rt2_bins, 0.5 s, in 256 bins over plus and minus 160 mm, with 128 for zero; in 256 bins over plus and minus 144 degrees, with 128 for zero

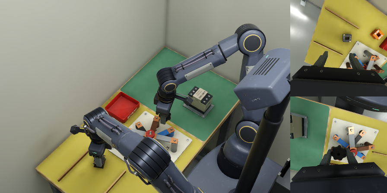R 373 -74 148, 0 0 -100, -33 94 0, 45. L 446 216 156, 1 0 -100, 40 -92 0, 70. Base. Camera -159 708 1458, 39 -48 -78, -78 -63 -1

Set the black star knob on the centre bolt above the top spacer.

0 138 171 128 128 128 153 172 128 128 128 128 128 128 93 128 128 128
